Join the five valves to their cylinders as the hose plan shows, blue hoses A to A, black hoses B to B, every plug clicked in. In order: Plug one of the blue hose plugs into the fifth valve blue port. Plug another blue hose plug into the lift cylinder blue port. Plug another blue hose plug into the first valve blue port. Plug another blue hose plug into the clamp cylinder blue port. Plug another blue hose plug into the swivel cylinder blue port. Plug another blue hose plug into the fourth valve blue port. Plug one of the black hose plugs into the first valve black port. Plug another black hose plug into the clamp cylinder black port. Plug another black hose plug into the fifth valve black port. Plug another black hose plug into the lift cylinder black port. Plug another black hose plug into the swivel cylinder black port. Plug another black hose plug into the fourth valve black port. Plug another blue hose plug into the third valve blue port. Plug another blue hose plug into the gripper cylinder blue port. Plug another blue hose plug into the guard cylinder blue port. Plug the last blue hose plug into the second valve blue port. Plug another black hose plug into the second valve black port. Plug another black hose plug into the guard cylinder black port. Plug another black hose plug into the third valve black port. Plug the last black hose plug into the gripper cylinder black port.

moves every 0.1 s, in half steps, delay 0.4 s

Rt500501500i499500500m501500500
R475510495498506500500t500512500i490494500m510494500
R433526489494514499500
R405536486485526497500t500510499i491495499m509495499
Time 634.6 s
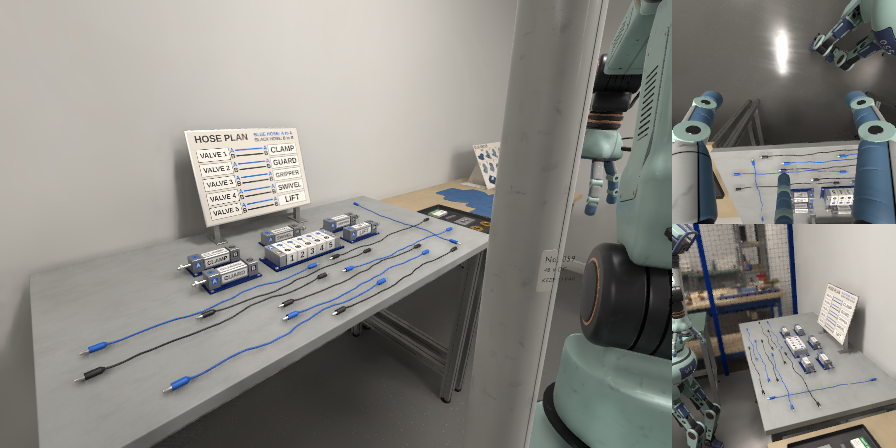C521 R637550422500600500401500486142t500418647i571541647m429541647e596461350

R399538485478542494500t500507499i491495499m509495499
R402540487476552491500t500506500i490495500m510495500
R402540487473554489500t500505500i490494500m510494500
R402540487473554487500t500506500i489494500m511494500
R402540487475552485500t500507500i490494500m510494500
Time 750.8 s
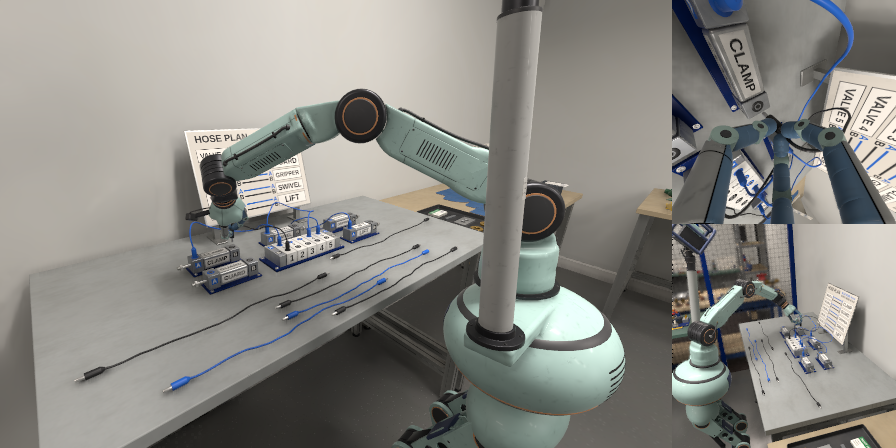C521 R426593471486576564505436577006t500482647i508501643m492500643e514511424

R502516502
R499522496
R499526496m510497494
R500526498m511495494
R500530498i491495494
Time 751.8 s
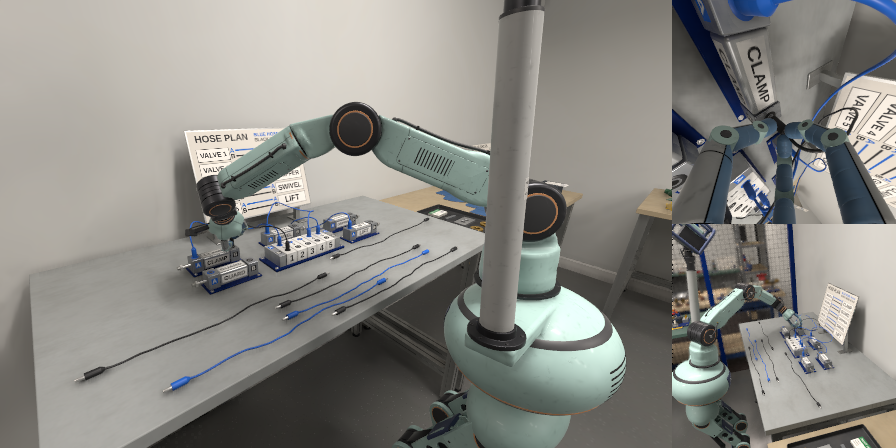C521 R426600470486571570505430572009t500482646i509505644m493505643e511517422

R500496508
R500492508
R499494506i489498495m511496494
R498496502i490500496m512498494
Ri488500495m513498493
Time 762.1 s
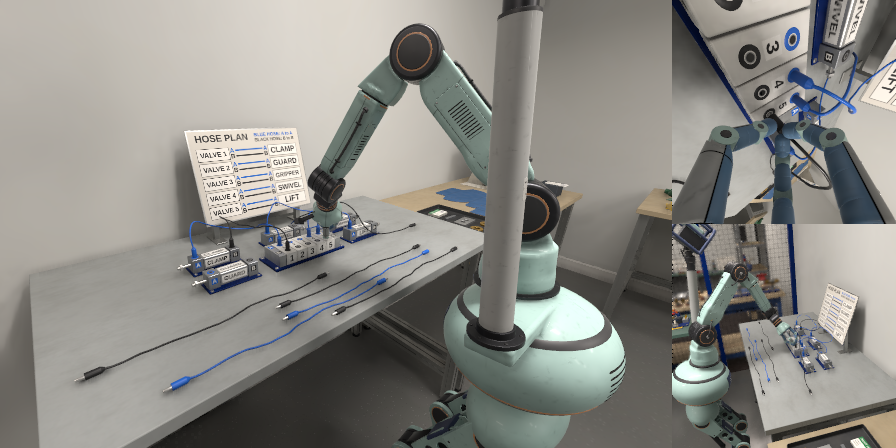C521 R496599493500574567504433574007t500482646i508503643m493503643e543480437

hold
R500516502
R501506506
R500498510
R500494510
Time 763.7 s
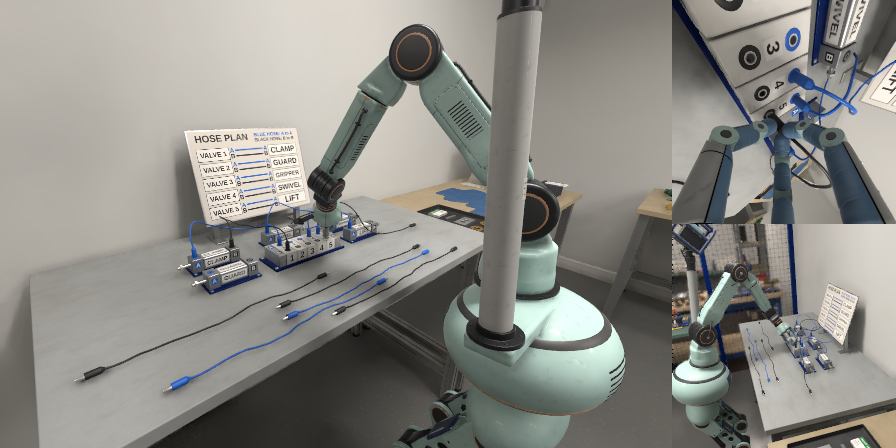C521 R496600493500574567504433574006t500482646i508502644m493501643e542481437

R500482500i485497492
R500490500i485496492
hold
Ri484496491
hold
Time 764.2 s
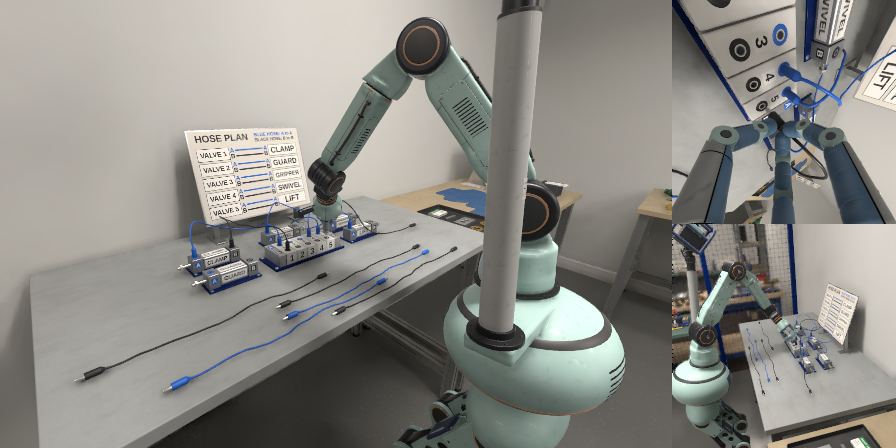C521 R496594493500574567504433574005t500482646i509502644m496501643e545478436

hold
R496508491505504497500
R493514485509506494500
R497518495
R505516507
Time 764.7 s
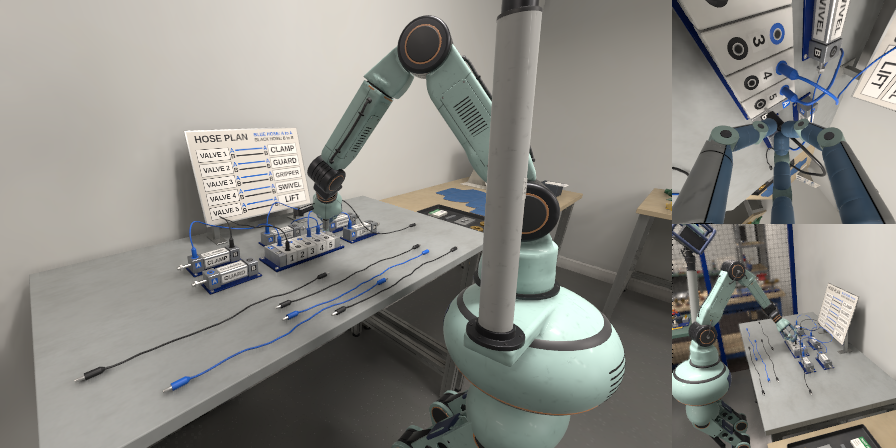C521 R496593493500574567504433574005t500482646i508501644m495499643e546477435

R508516509
R502518502
R499520496
R499524496
R500526498
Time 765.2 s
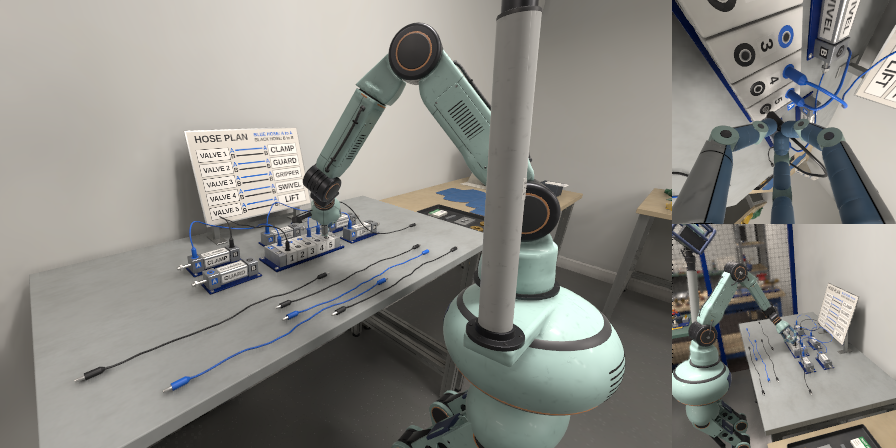C521 R496597493504572570504430571005t500482646i508501644m495499643e542480435

R500528498i485493490m513495492
R498526498i485492490m513494492
R497520496
R499520496
R502518498
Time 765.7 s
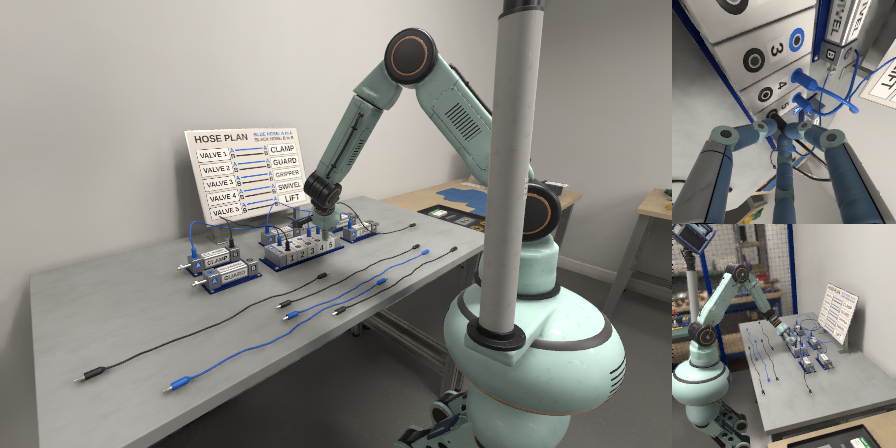C521 R496601492503571570505430571007t500482646i508506645m495504644e540483436

R504516499
R506516501
R505516503
R505516505
R503514505
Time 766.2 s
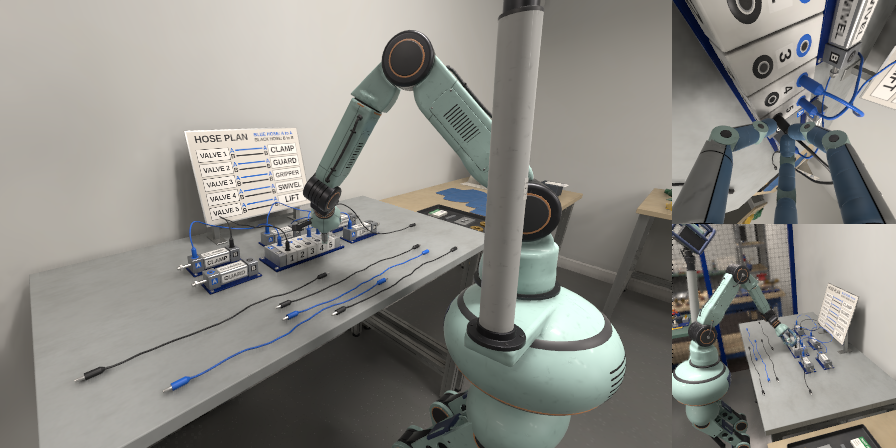C521 R496602491503571571505429570011t500482646i508509645m495508644e538484436

R501510506
R499500506
R500492508
R499488506m513494492
R501490504i485496492m513498493
R500492500m514500493
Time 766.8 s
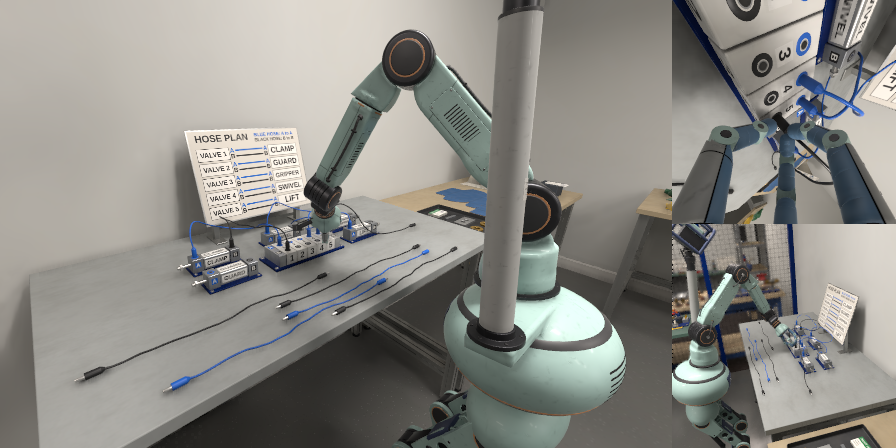C521 R496601491503571571504429571009t500482646i509508645m495507644e539483436

Rm515500492
Ri484496490m515497491
Ri484495490m515496490
hold
R502504498
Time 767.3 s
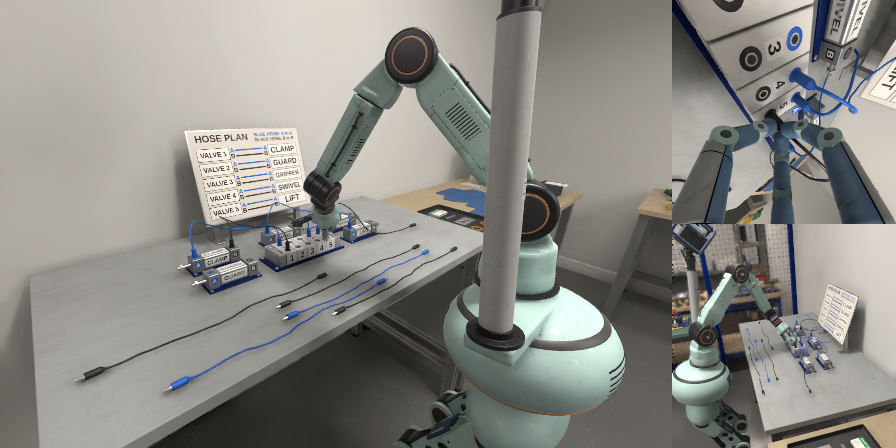C521 R496600493503572570504430572004t500482646i507500644m495499643e540482436

R502512498m516497490
R500516498i484496491
R500518500
R500510500i484493490m516494489
R502502500
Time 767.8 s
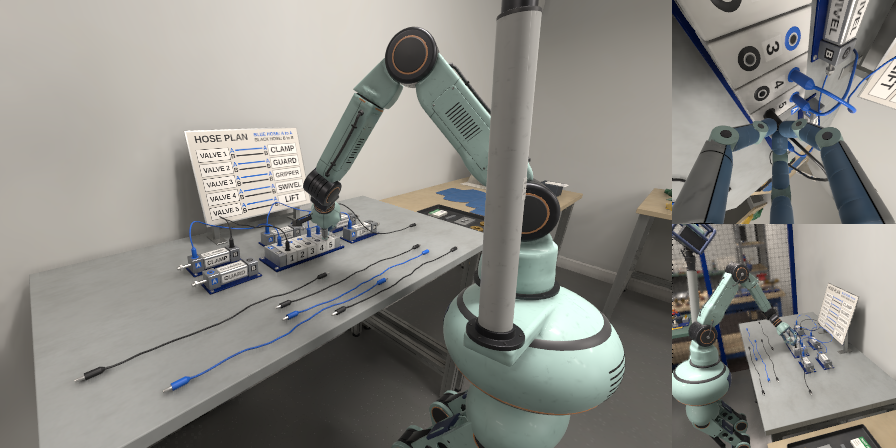C521 R496599493503571570504430571005t500482646i507498643m495497642e540482436

R502500502
hold
Ri484495490m516496489
hold
Ri502505500m498506500
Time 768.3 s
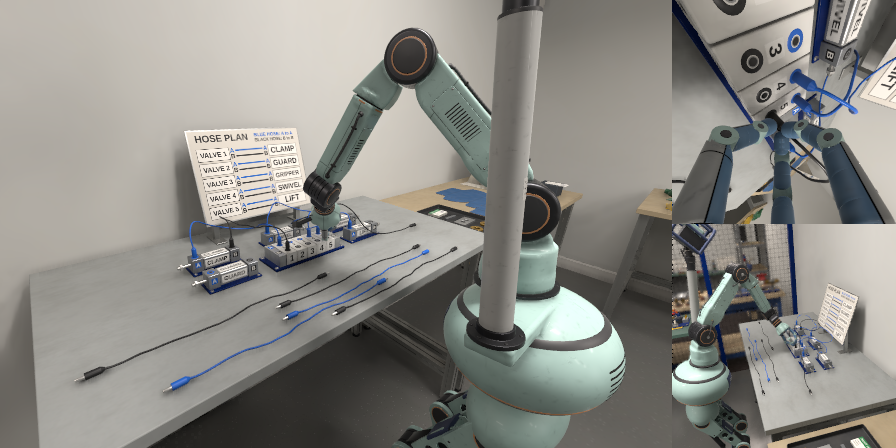C521 R496600492503571570504430571004t500482646i507500644m495499643e540482436

Ri512512503m485513504
R501498494i513513504m483515505
R499464474i512513504m488509504
R497428456500498498500i502503501m498502501
R505408464498492488500i498498499
R516408491495486476500i496496499m503498499
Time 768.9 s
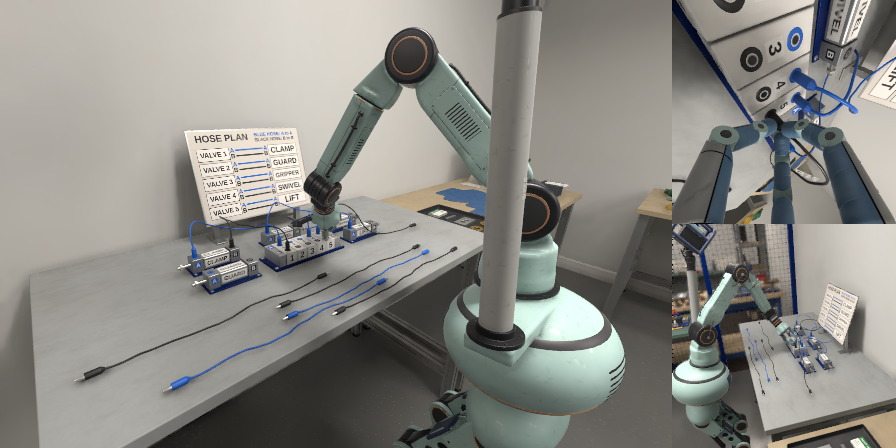C521 R496600492503571570504430571008t500482646i510503644m493503643e540482436

R538430525491478463500
R561458551489470453500m501499500
R573480561488466449500
R575492560486464450500
R575498560484464450500
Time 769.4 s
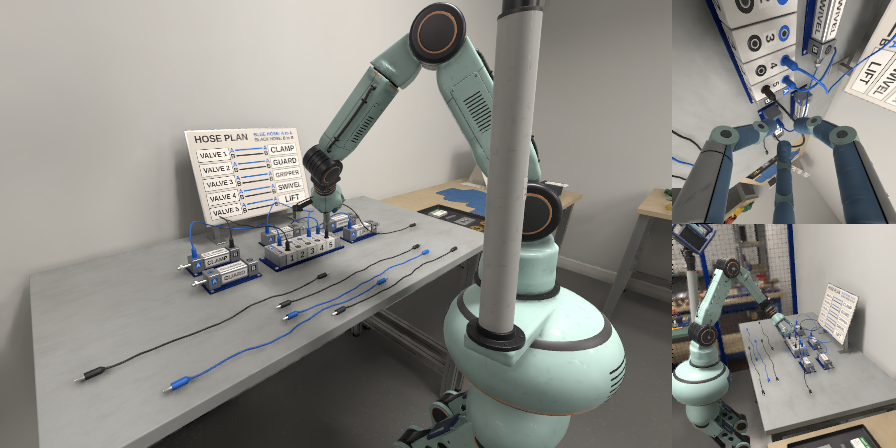C521 R498582486505572569494431572023t500482646i517511647m483510647e551472430

R573500561484464450500
R575500560482464451500
R575498560482464451500
R575498560480464451500
R575500560478464451500
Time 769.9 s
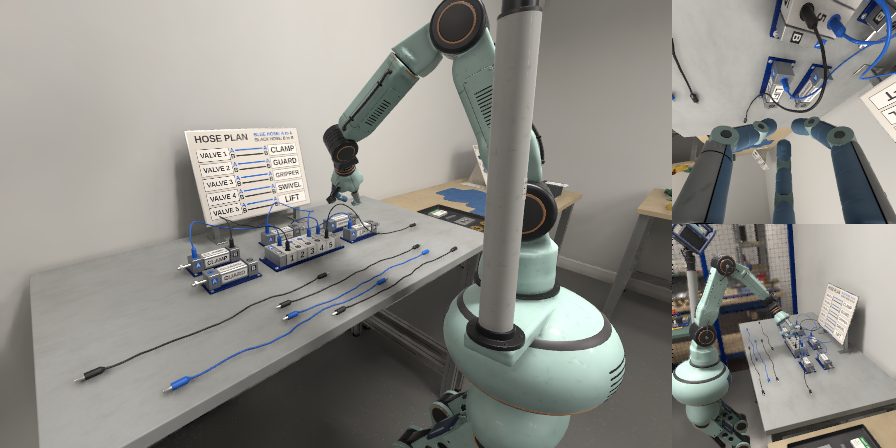C521 R517576501517575563444454569021t500482646i516509646m484509647e562468434

R575500560477464454500
R575500560475462454500
R573500561473464456500
R575502560473464456500
R573504561473464456500
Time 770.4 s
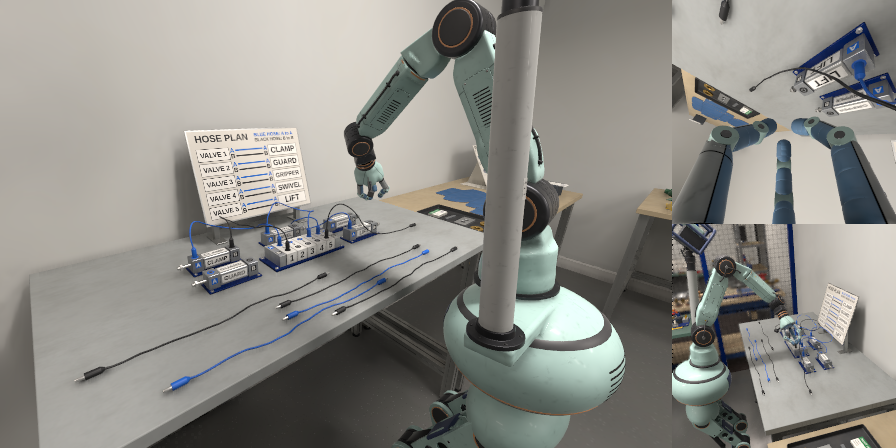C521 R538576517531576557413499548021t500482646i516509646m484509647e566469440

R573512559471464457500
R566530554469464457500
R558552548467464458500
R539576533466466460500
R520592520468468463500
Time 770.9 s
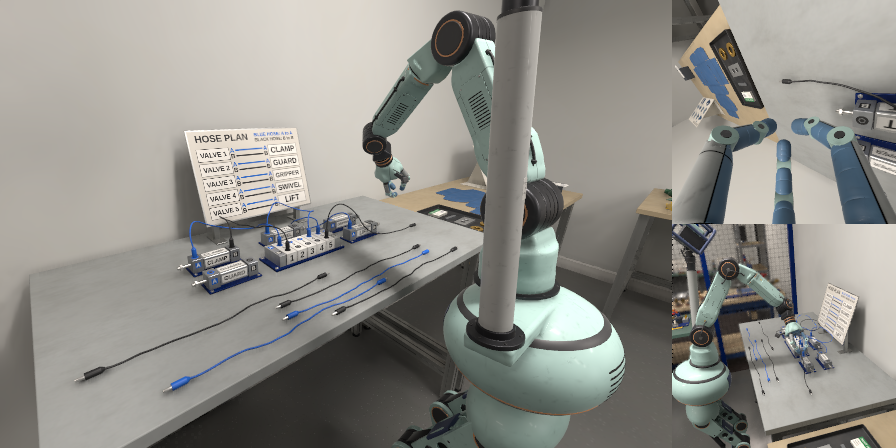C521 R558576534543575551411544511021t500482646i516509646m484509647e568472449

R506604509476476474500
R500600502487486484500
R500564498494494491500
hold
R500500498
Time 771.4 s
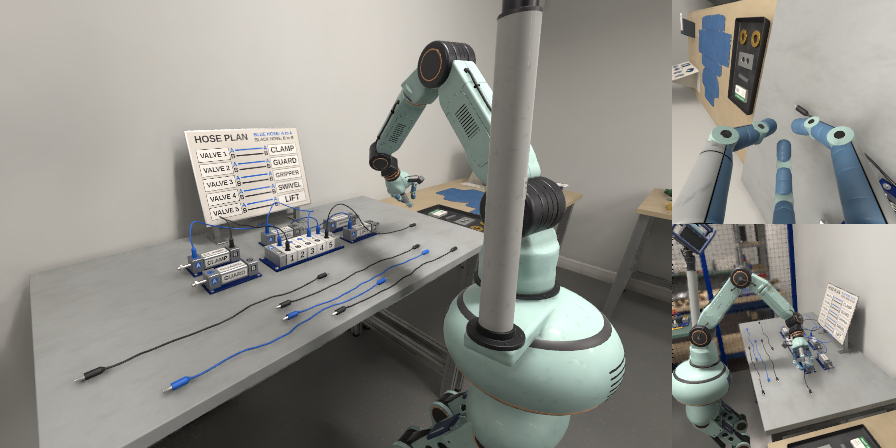C521 R572592545555571544436570467021t500482646i516509646m484509647e565484465

hold
hold
hold
R513526522500498502500
R522550538
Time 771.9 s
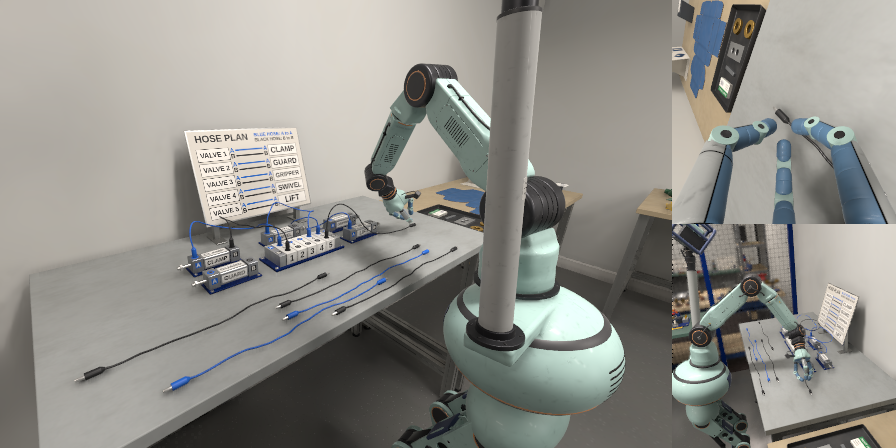C521 R572606545558569543444572459021t500482646i516509646m484509647e560493472

R523554532500498500500
R516542517
R507524505
R502512502
Rm500504501
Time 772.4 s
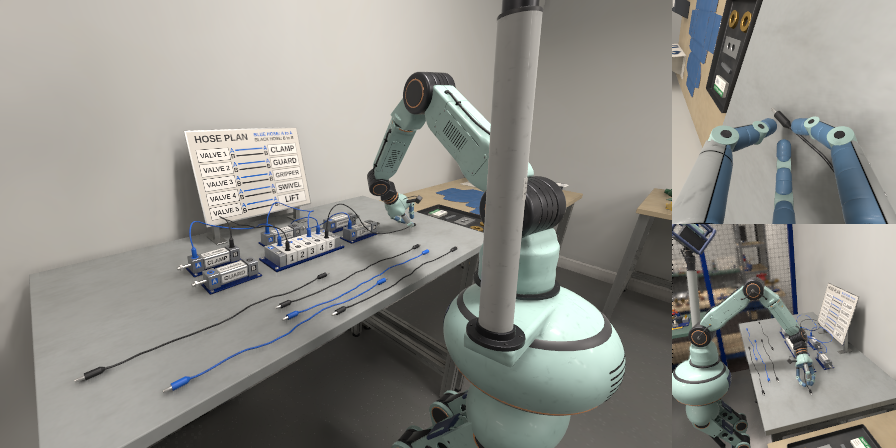C521 R574611549557570543444572459021t500482646i516509646m484509647e561497476

Ri502505502m499505501
Ri502506502m499506502
Ri502507502m498507502
Ri489497499m511497499
Ri483493490m517493490
Ri484494491m516494491
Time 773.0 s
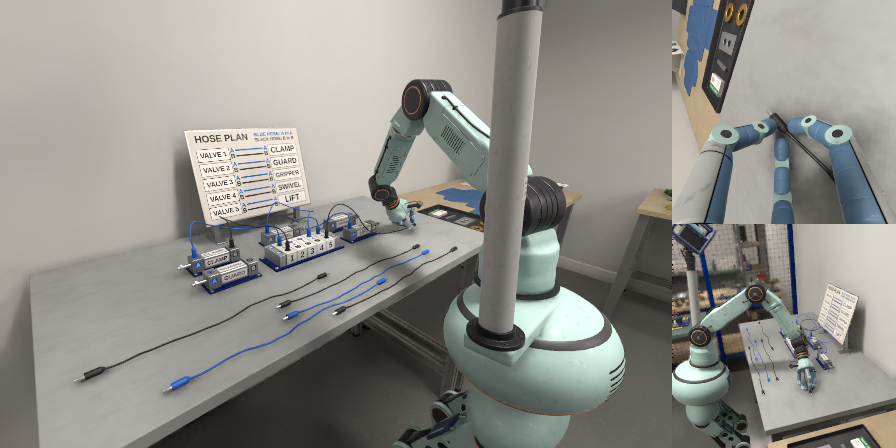C521 R576616551557570544444572458017t500482646i515505645m485505645e561501479

Ri492498495m508498495
Rm507500497
hold
Ri492498496m508499496
hold
hold
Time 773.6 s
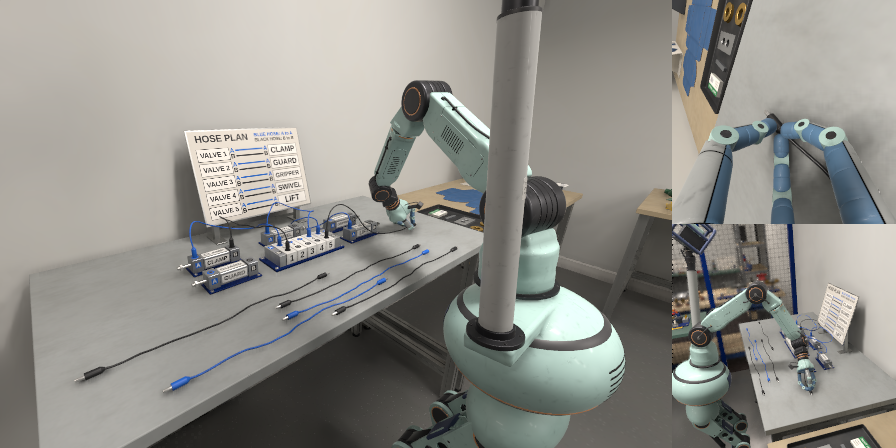C521 R577617551557570544444572458006t500482646i508501642m493501642e561502480

hold
R500458500500502510500
R502420500502506520500
R504414499502510528500
R502434500501510535500
R502442502501512536500
R504446499501514536500
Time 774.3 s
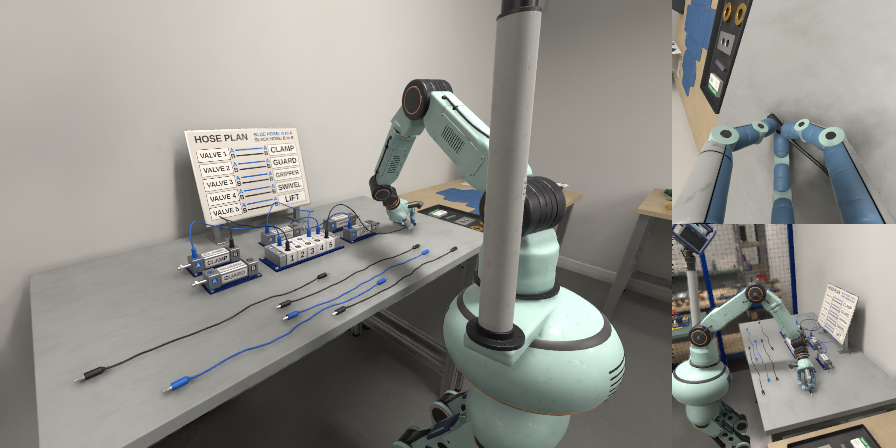C521 R576614551555571543442570458006t500482646i507501642m492501642e562499478

R502446500499514537500
R500446500499514537500
R493446497497514537500
R489450494497514537500
R480454492495514536500
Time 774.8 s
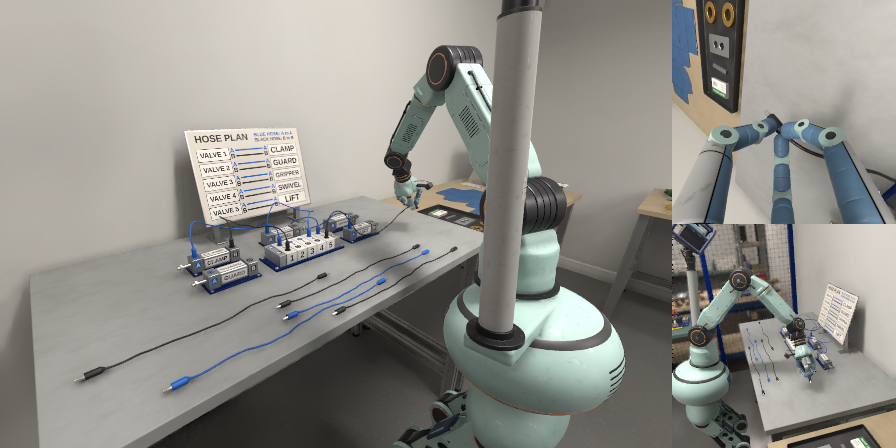C521 R576596551536584540420550467006t500482646i507501642m492501642e573482467

R471458487495514536500
R464466485493514536500
R460476482493514536500
R455484480491516536500
R455492478489516537500
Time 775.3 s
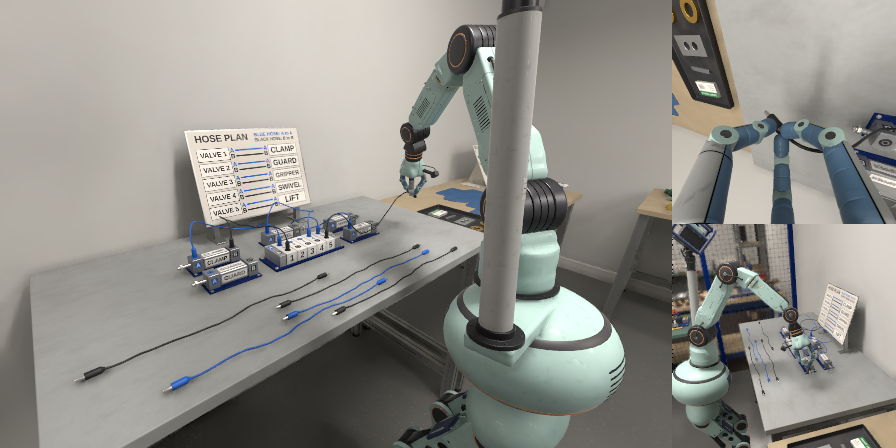C521 R573582550511593535404519479006t500482646i507500642m492501642e581473459

R453498481489514535500
R453502479489514535500
R453504479487514535500
R453504479487514535500
R453508479486514533500
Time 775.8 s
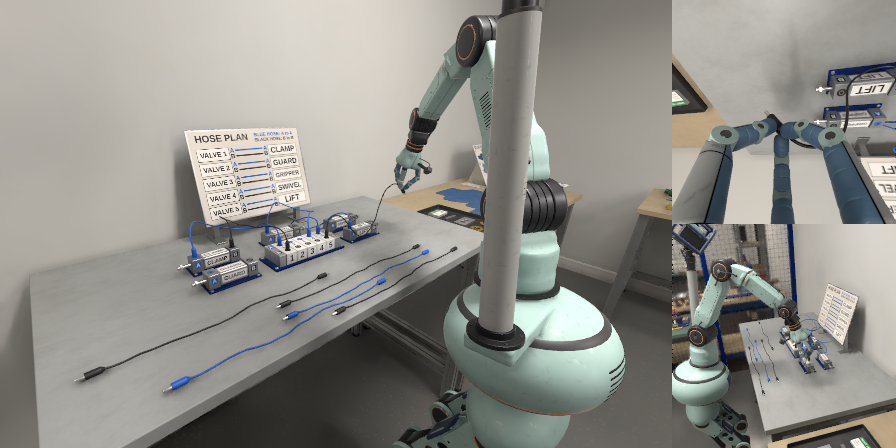C521 R562576545484594529401485493006t500482646i507500642m493501642e583470454

R455514478484514534500
R457524480482512534500
R460538482484512534500
R466568484487508525500
R477586488491504516500
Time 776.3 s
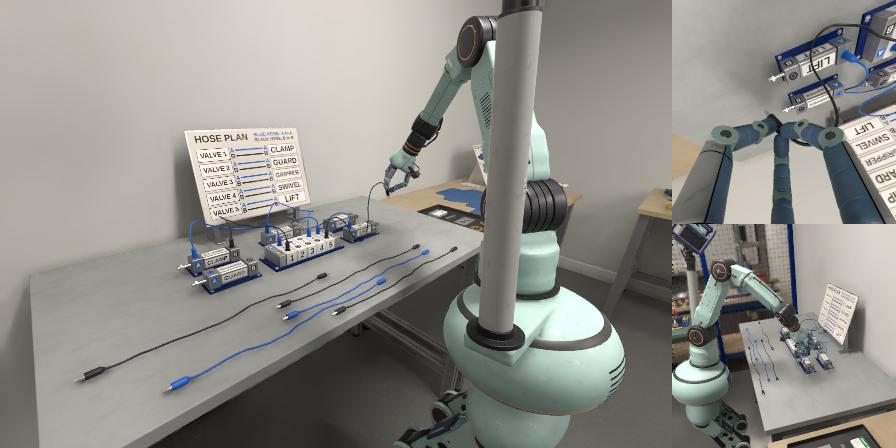C521 R548577539459588523411456510006t500482646i507500642m493501642e584470455

R489560494
R498522498
R500502498
hold
hold
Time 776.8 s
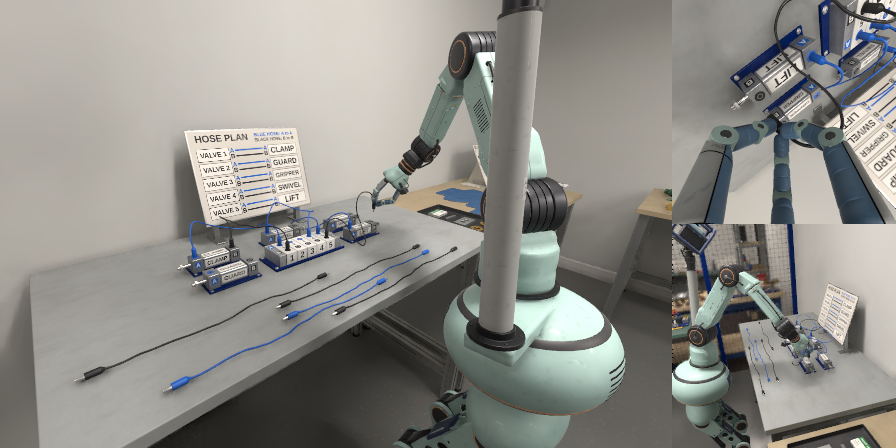C521 R538590534440578517425438524006t500482646i507500642m493501642e582477465

hold
R502506500496498503500
R502510498495496503500
R502514500493494504500
R502514500493494504500
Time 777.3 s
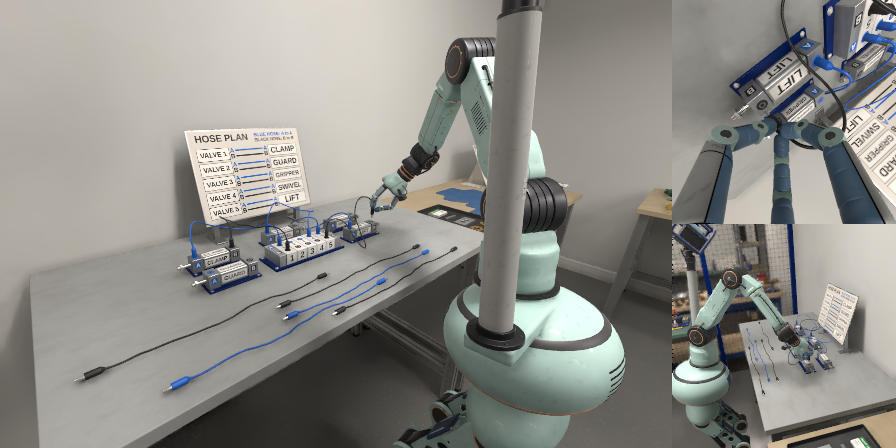C521 R538593534440578517426437524006t500482646i507500642m493501642e582479467

R497514505
R491516508
R493518505
R498516502
R504520499
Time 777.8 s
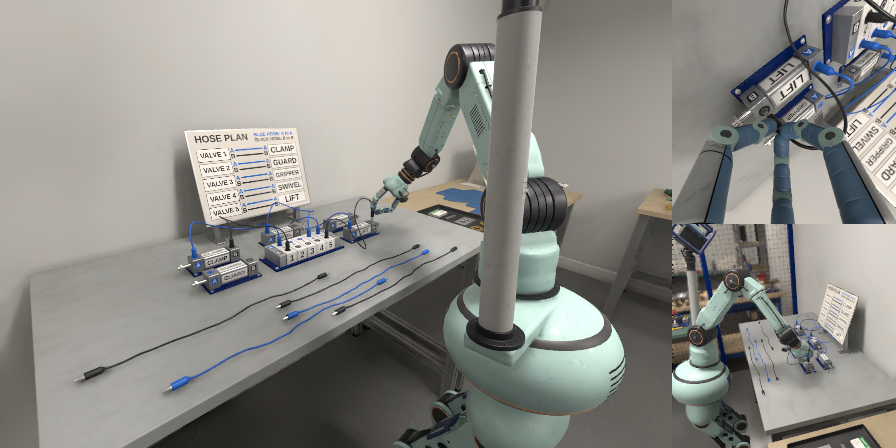C521 R538595534437577510427437525006t500482646i507500642m493501642e583482470

R504524497i491497495
R504526499i490496494m509497495
R504528499i490494494m509494495
R502526500i490493494m509494495
R500520500
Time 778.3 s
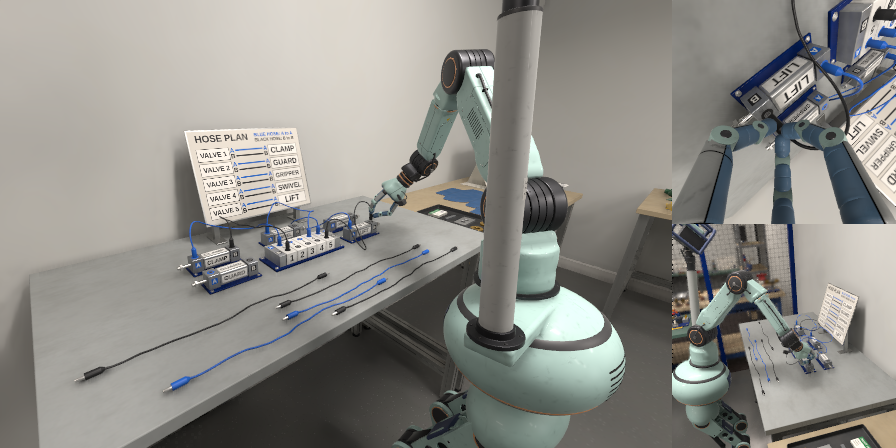C521 R537599535437577510427436525006t500482646i507502642m493502642e582485473

R500518500
R500514500
R496504499
R492494500
R492492500
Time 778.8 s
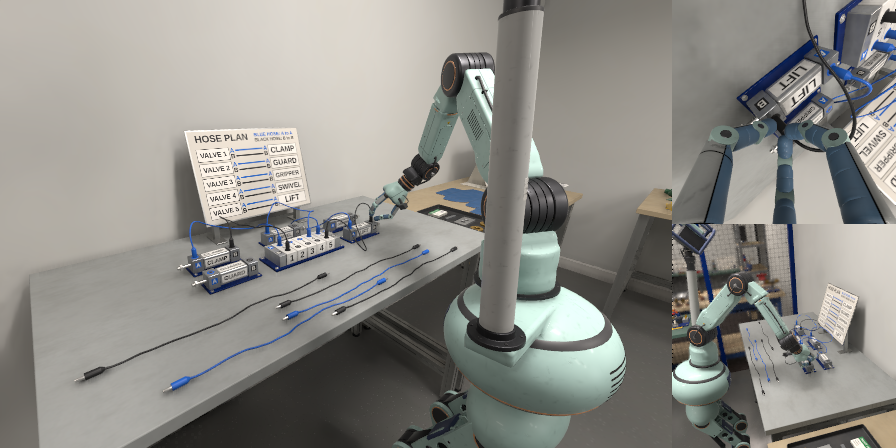C521 R538602534436576510427436524009t500482646i508505643m493506643e582486475

R496492501i490497495m510498495
R498494500i489499495m512499495
Ri489499494m512499494
Ri488499494m513498493
Ri487499493m514498492
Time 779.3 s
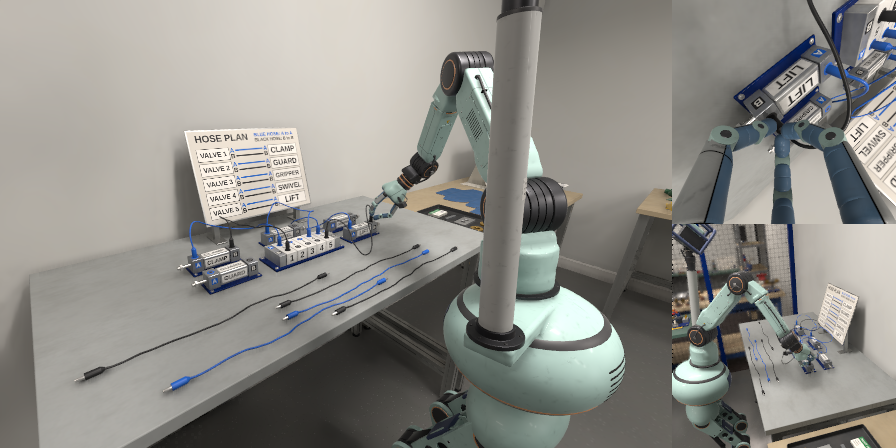C521 R537600534437577510427436525006t500482646i507500642m493501642e582485474

Ri505507503m494507503
Ri513512505m488512505
R504494499i515514505m486514505
R524464495i513512504m491508503
R541428492498500500500i503502501m499500500
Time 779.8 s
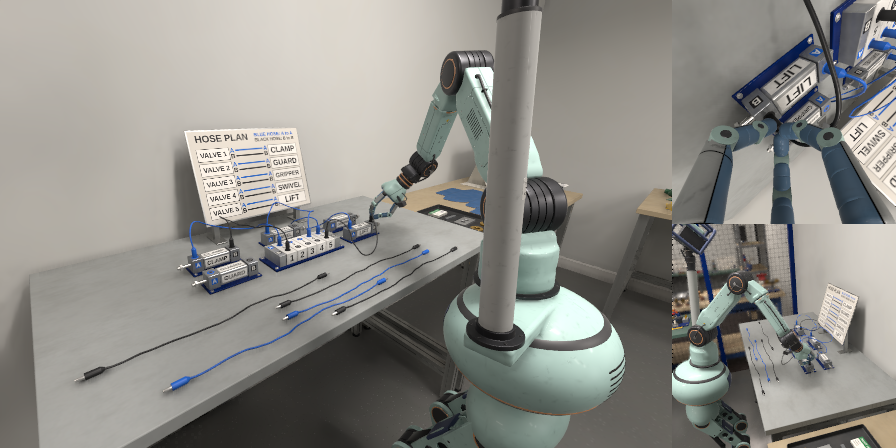C521 R537600535437577510427437525004t500482646i506499642m493500642e582485473

R532406486492506502500i497498500
R508408478484512501500i496496499
R480432453473518499500
R459460427465524501500m501499500
R450482414462528502500i499499500
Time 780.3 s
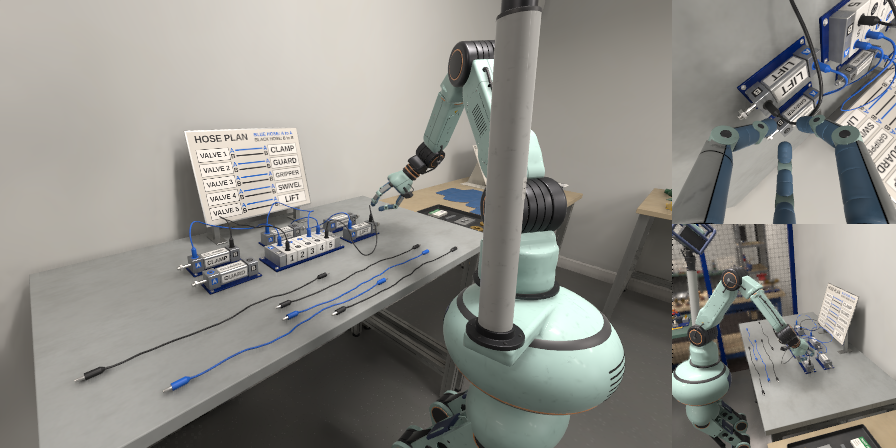C521 R542589533437577510427436526026t500482646i520513647m482511647e585480469

R449494410459530500500
R449500408457530498500
R447500409457530498500
R448500411459530498500
R449500410458530496500
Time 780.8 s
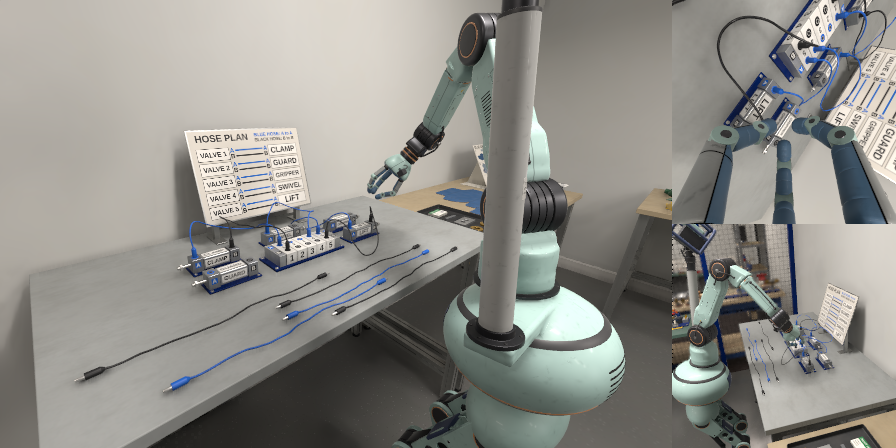C521 R536576519438578503435446553021t500482646i517509647m484510647e584469453

R449500408458532494500
R447500409458532494500
R448500411458530494500
R449500410458530492500
R449500408460530492500
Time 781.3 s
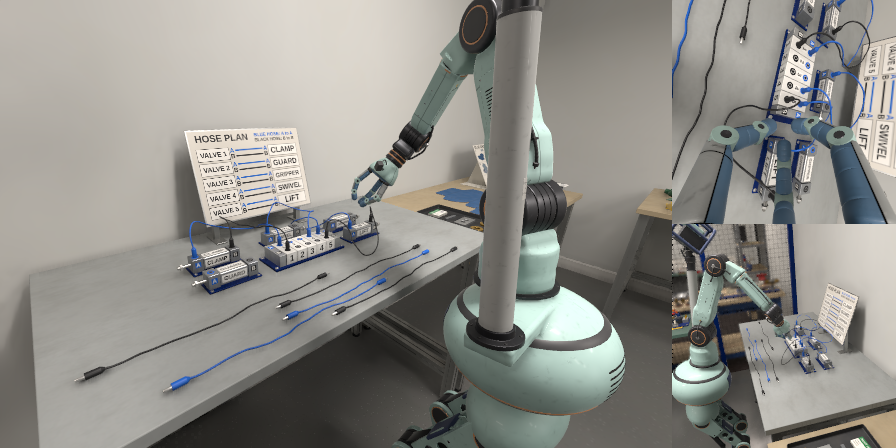C521 R521576491439579490457478588021t500482646i516509647m484509647e581465442

R449500410459530490500
R447500409459530488500
R448500411459530490500
R447500409459530488500
R449500408458530486500
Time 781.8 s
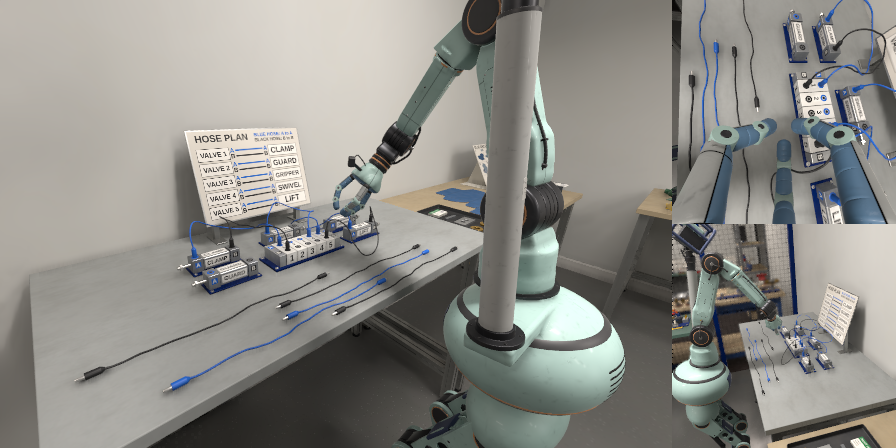C521 R507576466441578478486516598021t500482646i516509647m484509647e579463434

R447502409460530485500
R448510411460530485500
R451530420460530483500
R458552431460528483500
R470578453464526483500
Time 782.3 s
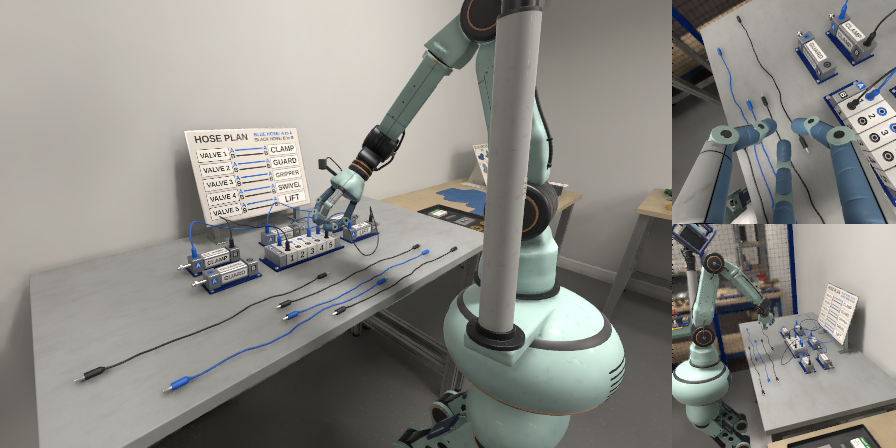C521 R493576441443575467517551584021t500482646i516509647m484509647e575462430

R483596477468522484500
R493604493478516490500
R498598500487512494500
R500564502
hold
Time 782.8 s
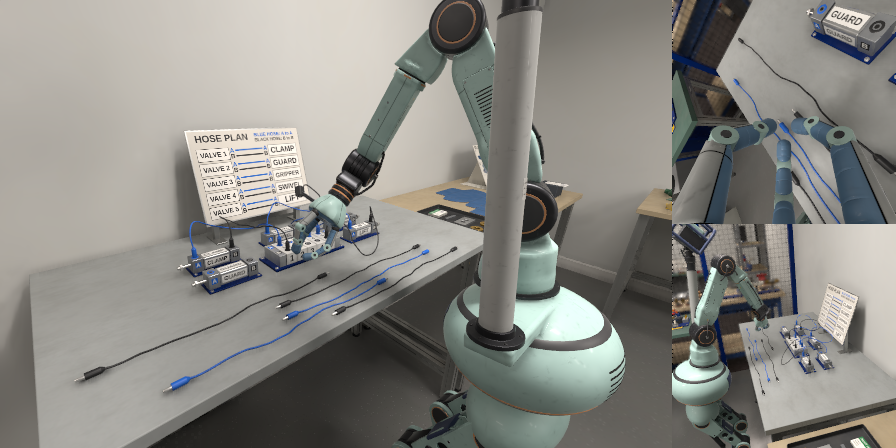C521 R483590422445571456547569555021t500482646i516509647m484509647e561468433

R502502500500500500500
hold
hold
hold
R491524485
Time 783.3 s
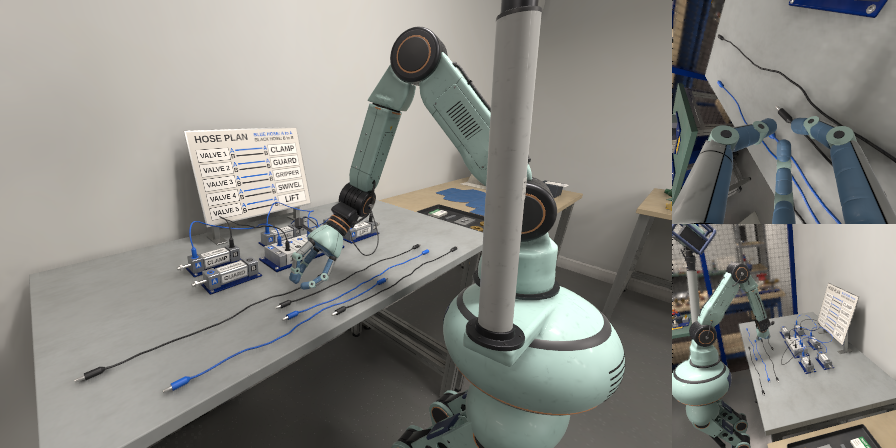C521 R483606422445569453553572545021t500482646i516509647m484509647e545481441

R482550471
R480554473
R487542484
R495524493
hold
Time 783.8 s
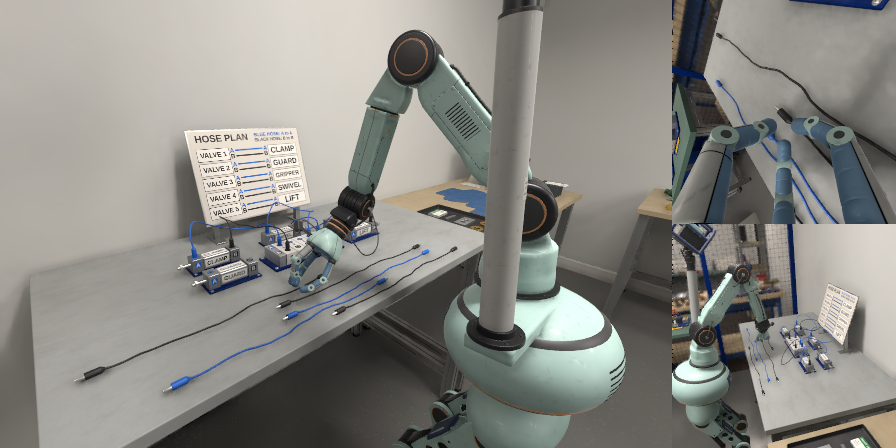C521 R482608421445569453553572545021t500482646i516509647m484509647e543482441

R498508498i501505501m499505502
hold
Ri501507502m498507502
Rm498508502
Ri489497499m511498499
Ri482494490m519494489
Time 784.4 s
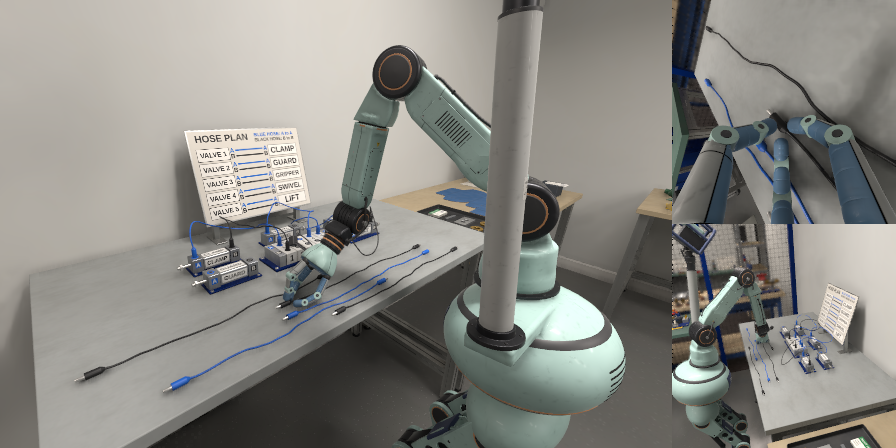C521 R479616417445569453553572545017t500482646i515505645m485505645e535489442

Ri484495491m517494490
Ri492499495m508498494
Rm507500497
Ri492500497m508499497
Ri492499496m508498496
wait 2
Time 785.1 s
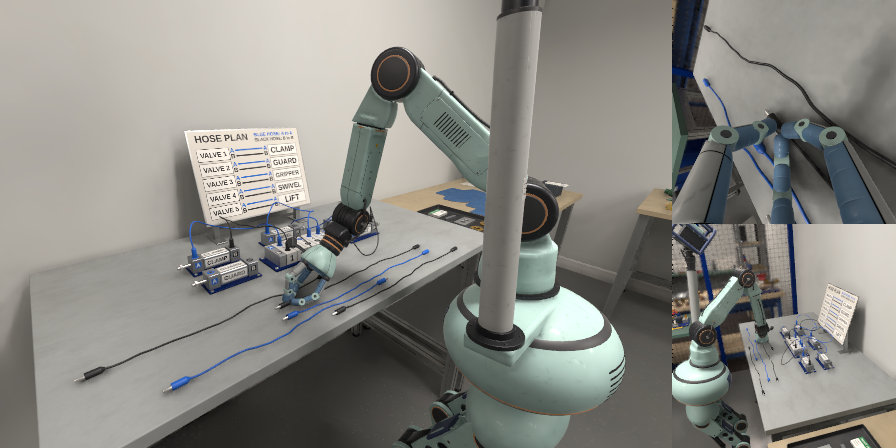C521 R479617416445569453553572545006t500482646i508501642m493501642e535490442

hold
R500454500505496495500
R500408498508494488500
R501394494513492481500
R499400494517488474500
R495406503519486472500
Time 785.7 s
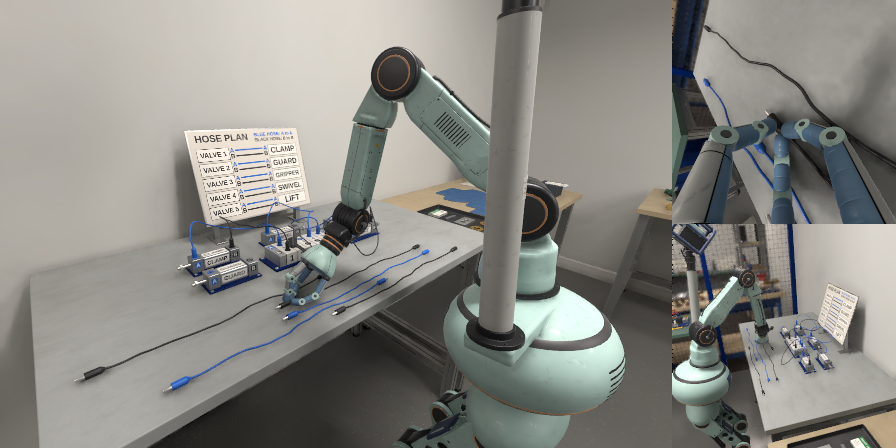C521 R479617417445569453553572545006t500482646i508501643m493501642e535490442

R494410511521486471500
R494418530521486471500
R492428553523486471500
R489450578525486471500
R486472593525486471500
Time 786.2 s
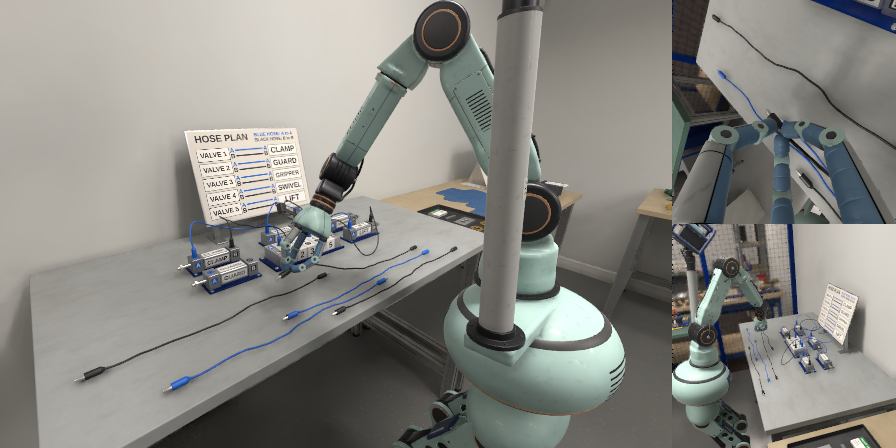C521 R479592416463583459560555558006t500482646i508501643m493501642e553471430

R485488601525486471500
R484498605527486472500
R487502607528486476500
R487502607528484478500
R487500607531484480500
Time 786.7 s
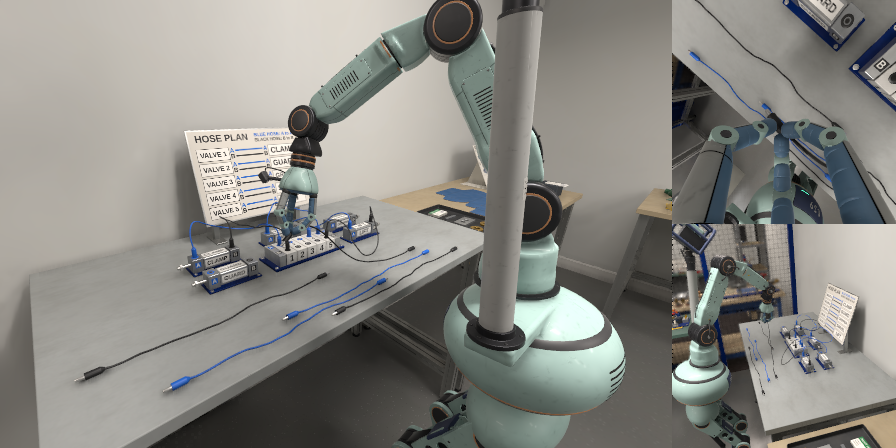C521 R477576432490596475561526574006t500482646i508501643m493501642e554470429

R487502607531484482500
R487502607534484485500
R486502605534484487500
R488502604535484489500
R489504606535484491500
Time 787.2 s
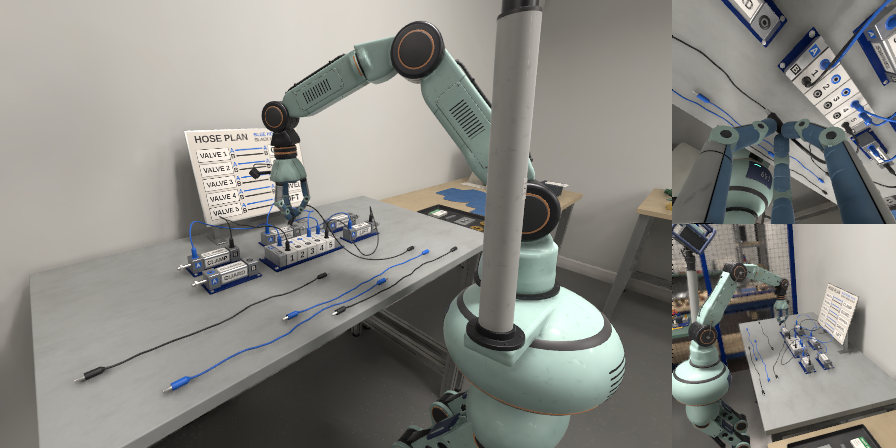C521 R474576462513599499553494585006t500482646i508501642m493501642e542481435

R488504604537484493500
R488506602537484493500
R489520600535486493500
R490542594531486494500
R491570569524490495500
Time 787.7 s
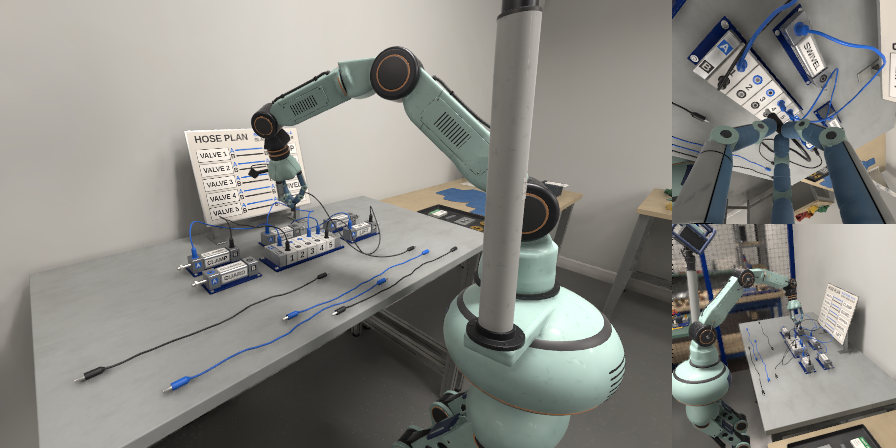C521 R470576491521593531538463585006t500482646i508501642m493501642e533491441

R493588538516494497500
R497570517
R501532506
hold
hold
